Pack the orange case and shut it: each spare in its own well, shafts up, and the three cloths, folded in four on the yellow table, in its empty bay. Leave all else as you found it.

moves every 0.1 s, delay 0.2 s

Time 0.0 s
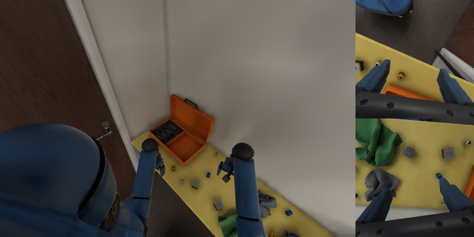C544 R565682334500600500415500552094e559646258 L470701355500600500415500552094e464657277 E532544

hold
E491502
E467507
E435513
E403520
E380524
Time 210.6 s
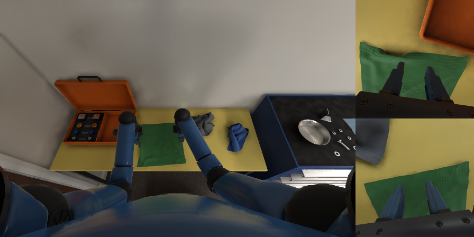C557 R507707350500600500509500400042e542647278 L443707345500600500491500600042e448652266 E500557

R499520500 L500520499
R500516500 L500516500
R500511499 L500511500
R500505499 L500505500
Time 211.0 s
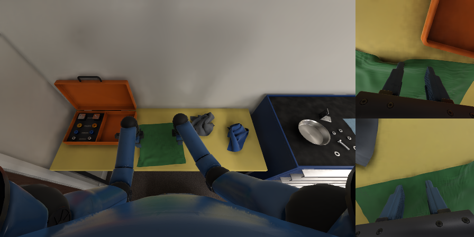C557 R505717350500600500508500400042e541647279 L442717345500600500492500600042e448652266 E500557

hold
R500500500
hold
hold
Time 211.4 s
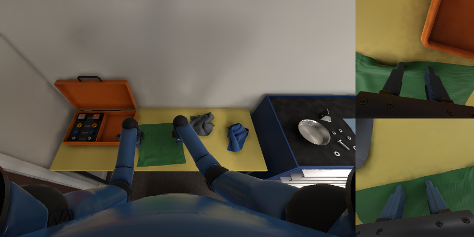C557 R505720350500600500508500400042e541647279 L442719345500600500492500600042e447652266 E500557

hold
R500502500 L500504499
R500505500 L500507499
R500507500 L500509499
R499506500 L499507500
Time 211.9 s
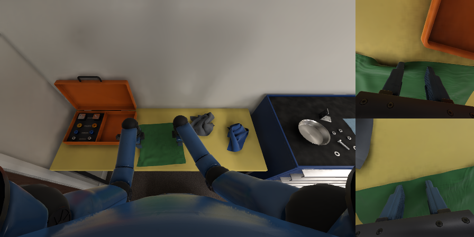C557 R505720350500600500508500400042e541647279 L442719345500600500492500600042e447652266 E500557

L500503500
hold
R500503500 L500503500500500500500
hold
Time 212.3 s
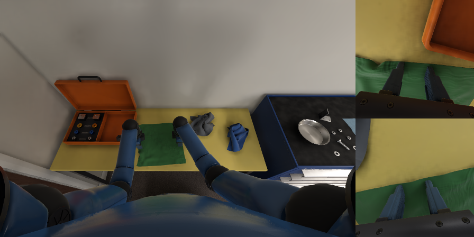C557 R505722350500600500508500400042e540647280 L442722345500600500492500600042e447652267 E500557

R500503500500500500493 L500503500500500500494
hold
hold
hold
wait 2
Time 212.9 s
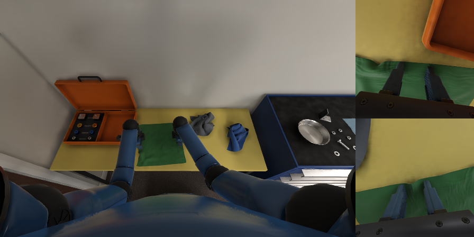C557 R505722350500600500508500400036e540646281 L442722346500600500492500600042e447652267 E500557

R500503500500500500496 L500503500500500500495
hold
R500503499500500500494 L500503500500500500494
hold
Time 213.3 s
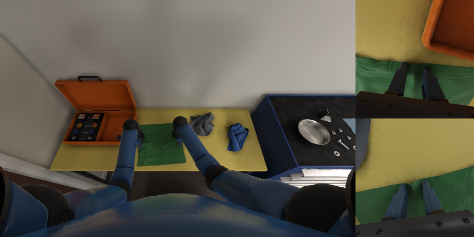C557 R505722350500600500508500400032e540646281 L442722346500600500492500600031e447652267 E500557

hold
hold
R500503500499500500496 L500503500500500499496
hold
L500503500500500500500
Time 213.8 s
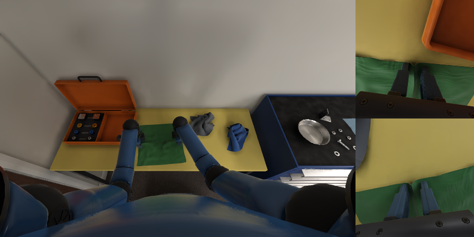C557 R505722350500600501508501400026e540647280 L442722346500600500492500600026e447652267 E500557

R500503500500500500494 L500503500500500500494
hold
hold
hold
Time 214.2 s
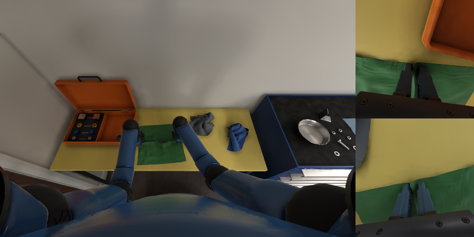C557 R505722350500600500508500400016e540646281 L442722346500600500492500600016e447652267 E500557

R501503500500500500495 L499503500500500500495
hold
hold
R500503499500500500494 L500503499500500500494
R500503499500500500494 L500503499499500500494
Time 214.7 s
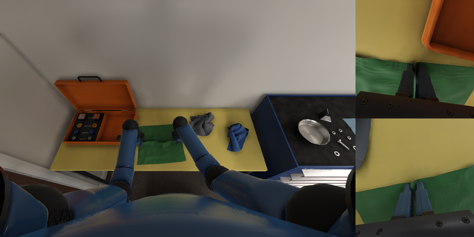C557 R505722350500600500508500400011e540647280 L442722346500600501492499600011e447652267 E500557

L500503500
L500503500500500500500
hold
hold
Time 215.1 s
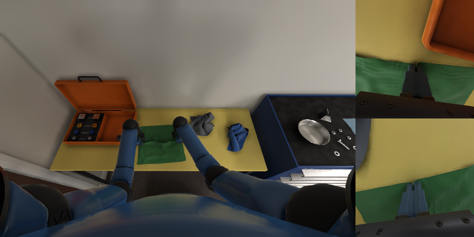C557 R505722350500600501508501400003e540647280 L442722345500600500492500600003e447652267 E500557

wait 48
R501497499 L500497500
R501490499 L500490501
R501481501 L501481503
R502475501 L501475503
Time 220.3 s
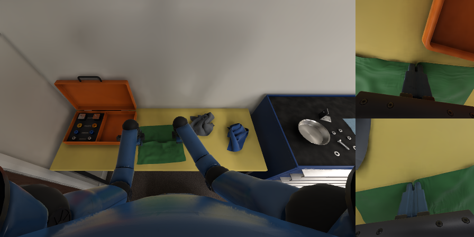C557 R505721350500600500508500400003e541647279 L442721345500600500492500600003e447652266 E500557

R502472502501501500500 L501471505501500500500
R502471506502501500500 L502470509502501500500
R502471510503501500500 L502471513504502500500
R501471514505502500500 L501472516505502500500
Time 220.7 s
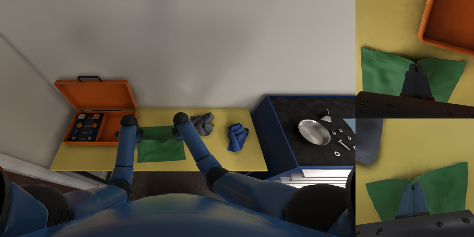C557 R506711350500600501507501400003e542647278 L443711347500600501492499600003e448652266 E500557

R501472515506502500500 L501472517505502500500
R502472514505502500500 L502472518506502500500
R502472514505502500500 L502472517506502500500
R502472514506502500500 L501472517505502500500
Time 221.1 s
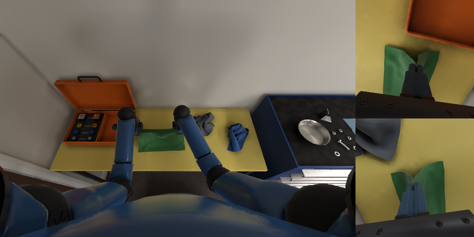C557 R507698356500600508505508400003e542647279 L443698353500600508495492600003e448651269 E500557

R501475513505502500500 L501475515505502500500
R501479511504502500500 L501478513505501500500
R501484508503501500500 L501484510503501500500
R501488505503500500500 L501489507502501500500
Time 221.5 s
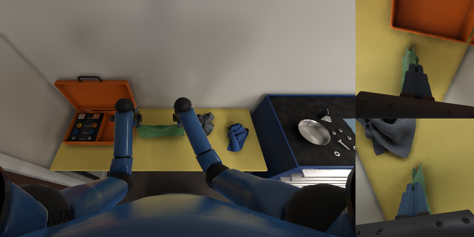C557 R507686362500599516502516401003e541646282 L444686361500599517498483599003e447650274 E500557

R500494502 L501494503
hold
R500500500
hold
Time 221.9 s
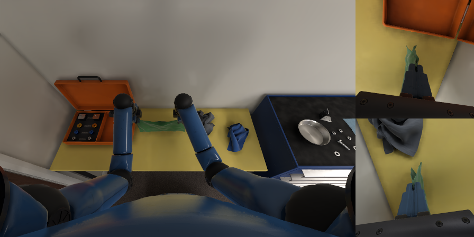C557 R508681364500598520501520402003e540645283 L444681364500598520499480598003e448649276 E500557

hold
hold
hold
hold
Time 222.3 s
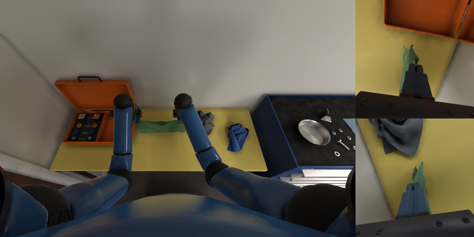C557 R508681364500598520501520402003e540645283 L444681364500598520499480598003e447649277 E500557

hold
hold
hold
hold
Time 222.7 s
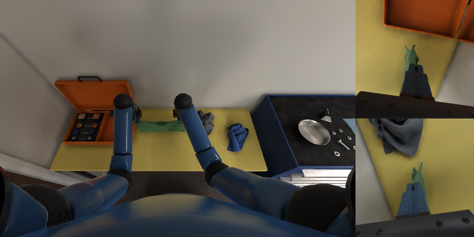C557 R508681364500598520501520402003e540645283 L444681364500598520499480598003e447649277 E500557

hold
hold
hold
R500500499 L500500499
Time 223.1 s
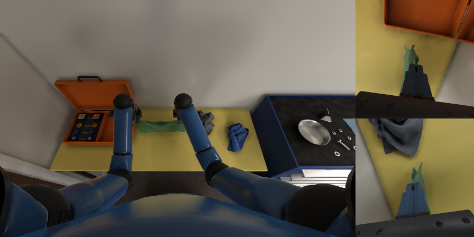C557 R508681364500598520501520402003e540645283 L444681364500598520499480598003e447649276 E500557

R500504496 L499504496501500501500
R501509493501501500500 L499509493
R501514490503501500500 L500514490502500500500
R501517487503500500500 L500517487503500500500
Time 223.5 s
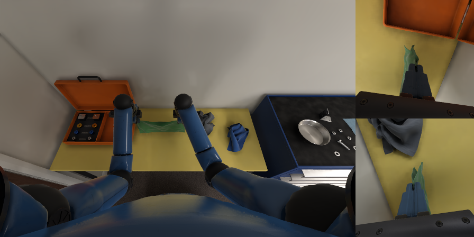C557 R508682364500598520501520402003e541646282 L444682363500598520500480598003e448649275 E500557

R501518485503500500500 L499517485503500500500
R501517485503500500500 L499517485504500500500
R500517485504500500500 L500517486505500500500
R500517485505500500500 L500517485505500500500
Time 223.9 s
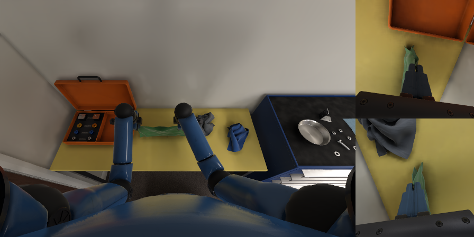C557 R508689358500597524500524403003e543649275 L444689358500597524500476597003e448652267 E500557

R500516485505500500500 L500516485505500500500
R500516484505500500500 L500516484505500500500
R500516484505500500500 L500516484505500500500
R501516484506500500500 L499516484505500500500
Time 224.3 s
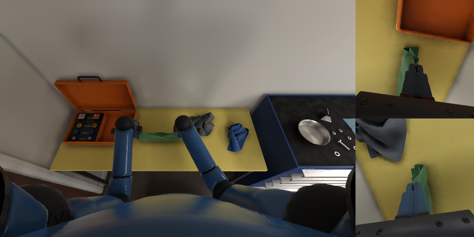C557 R508696353500596529500529404003e547652265 L444696352500595530500470595003e448653254 E500557

R500516484506500500500 L499516484506500500500
R500516484505500500500 L500516485506500500500
R500516484505499501500 L500516485505500500500
R500516485505499501500 L500516484505500500500
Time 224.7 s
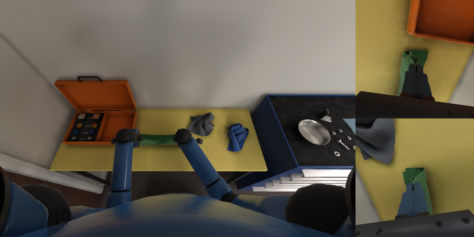C557 R508704345500592538500538408003e552653255 L444704344500592538500462592003e449653242 E500557

R500516485505500500500 L500515484505500500500
R500515485505500500500 L500514484505500500500
R500512486505500500500 L500513486505500500500
R500510487505500500500 L500511488505500500500
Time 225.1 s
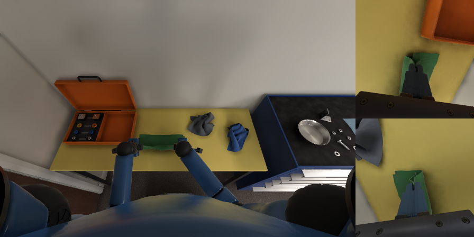C557 R508711338500589545500545411003e557654248 L444711338500589545500455589003e450652231 E500557

R500509488505500500500 L500509488505500500500
R500508488505500500500 L500508488505500500500
R500507489504500500500 L500507489505500500500
R500506491503500500500 L500505491504500500500
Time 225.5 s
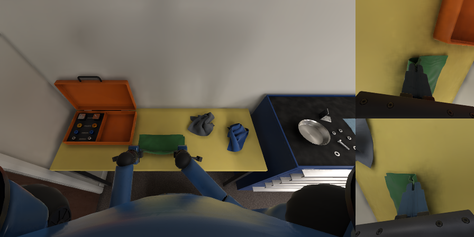C557 R508716332500585552500552415003e561653243 L444716332500585552500448585003e451650223 E500557

R500503496 L500503495502500500500
hold
R500500500 L500500500
hold
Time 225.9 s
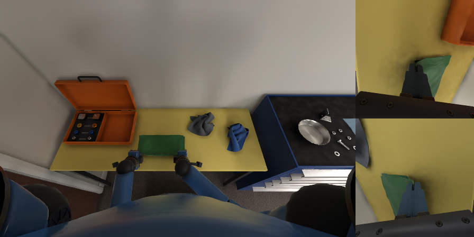C557 R508718329500583556500556417003e564653241 L444718328500583556500444583003e451649218 E500557

R500500500501500500513 L500499500500500500513
hold
hold
R500499500 L500500500
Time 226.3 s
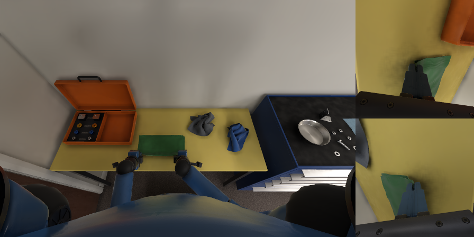C557 R508718328500582557500557418003e564653240 L444718328500582557500443582003e452649218 E500557

hold
hold
hold
hold
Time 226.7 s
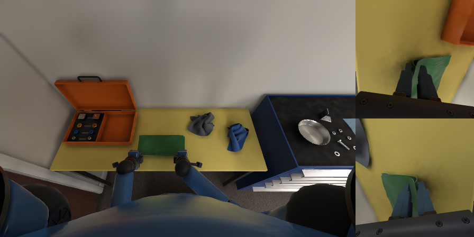C557 R508718328500582557500557418016e564653241 L444718328500582557500443582016e452649218 E500557

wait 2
R500496496499500500503 L500496496499500500503
R500491493498500500504 L500491493498500500504
R500489491498500500500 L500489492498500500500
R500488491498500500506 L501488492498500500506
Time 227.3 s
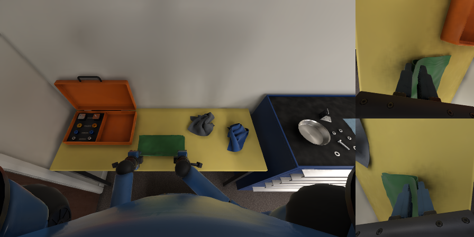C557 R508717327500583556500556417016e565653240 L444717327500583556500444583016e452648217 E500557

R501489492497500500500 L501489492498500500500
R502490494497500500500 L500490493497499500500
R503491496497502501500 L499491496497496499500
R504492498496504502504 L498492499496493497504
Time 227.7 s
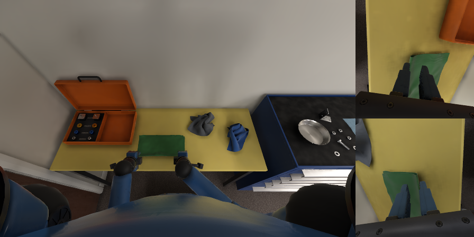C557 R509712324500585553500553415022e567653239 L444713324500584554500446584022e452647214 E500557

R506492501494506503500 L498493502495491496500
R508491504493507503503 L498492504494489495503
R508492505493507503500 L498493504494488495500
R509492504494507503500 L497493504494488496500
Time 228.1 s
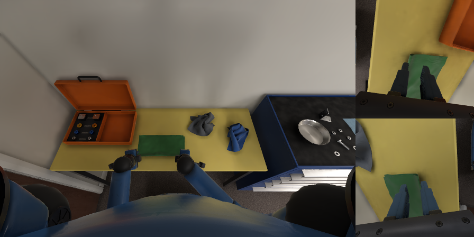C557 R511709323500588548494547412026e566653238 L443709323498588548489452587026e451648216 E500557

R509491504494507503500 L498493504494488496500
R508491504493507503504 L499492504494488495504
R508492504493507503500 L498493504493488495500
R509492504493507503500 L498493504494488495503
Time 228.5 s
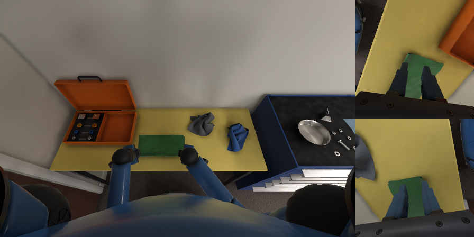C557 R515704325500593537481536409033e564653239 L442705325496592538467463587033e451650222 E500557

R509491504493507503500 L498493504494488495500
R508491504493507503505 L498492504494488495500
R508492504494507503500 L498492504493488496500
R508492504494507503500 L499493504493488496504
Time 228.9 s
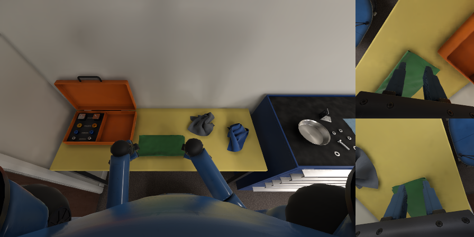C557 R519701327499596527469525408038e560653242 L441702327497596529449474582036e450652229 E500557

R508491503493507503500 L499493504494488495500
R508491504493507503505 L499492504494488495503
R508491504493507503500 L499492504494488495500
R508491504493507503500 L499492504494488496500
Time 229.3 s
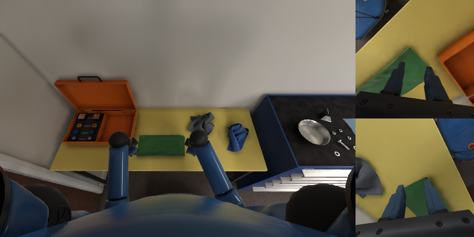C557 R522697329496598517459514410043e557654246 L441699328500598519433486573043e450653238 E500557

R507492503494506503500 L499493503495489496500
R506494503495505502500 L499494503495491496500
R504495502497504501500 L499496502496494497500
R503496502498503501503 L499497501498496499503
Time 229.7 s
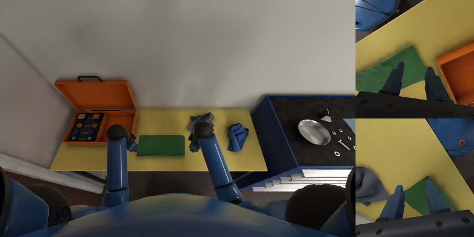C557 R525694330493599509450504413043e555654251 L441696330503599512422495562043e449654245 E500557

L500498501499498499500
hold
hold
hold
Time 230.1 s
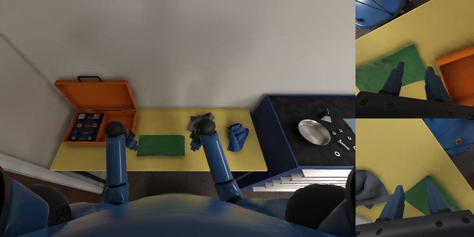C557 R527692331492599506446500416043e555653254 L440695331506599508417500556043e449654249 E500557

hold
hold
L505501502500497501500
L512502504499494501500
L518503506499492500500
